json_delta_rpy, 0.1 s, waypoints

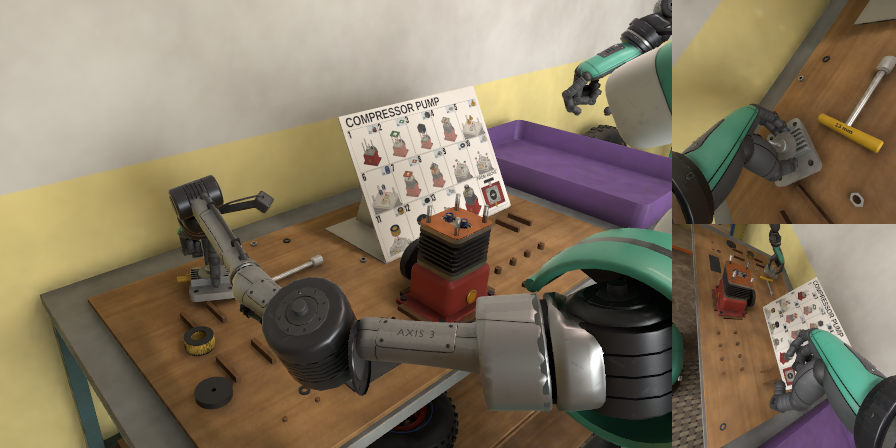R 413 -347 286, 0 0 -100, 65 76 0, 26, tips 16 18 107, 16 76 108, 6 43 74, -10 41 66, -21 39 60. L 724 302 44, 0 0 -100, -90 43 0, 36, tips 15 -20 124, 23 -71 125, 6 -72 125, -10 -43 56, -22 -42 51. Base. Camera -67 670 578, 69 -57 -46, -63 -77 1

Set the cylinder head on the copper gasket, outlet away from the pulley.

{"right": {"position": {"x": -0.5, "y": 0.3, "z": 0.4}, "rotation": {"roll": 0.0, "pitch": -0.1, "yaw": 0.4}, "thumb": {"thumb_x": 0.8, "thumb_y": -0.4, "thumb_z": 0.0}, "middle": {"middle_x": 0.0, "middle_y": -0.3, "middle_z": -0.2}, "ring": {"ring_x": 0.0, "ring_y": 0.0, "ring_z": 0.2}, "little": {"little_x": 0.2, "little_y": 0.2, "little_z": -0.3}}, "left": {"position": {"x": -6.3, "y": -7.7, "z": 20.0}, "rotation": {"roll": -0.3, "pitch": -0.1, "yaw": -0.4}, "grip": 0.23, "thumb": {"thumb_x": 2.7, "thumb_y": -36.0, "thumb_z": -12.0}, "index": {"index_x": -1.9, "index_y": 19.9, "index_z": -6.0}, "middle": {"middle_x": -0.4, "middle_y": 18.7, "middle_z": -7.3}, "ring": {"ring_x": -0.1, "ring_y": -0.2, "ring_z": -0.1}, "little": {"little_x": 0.4, "little_y": 0.0, "little_z": -0.1}}}
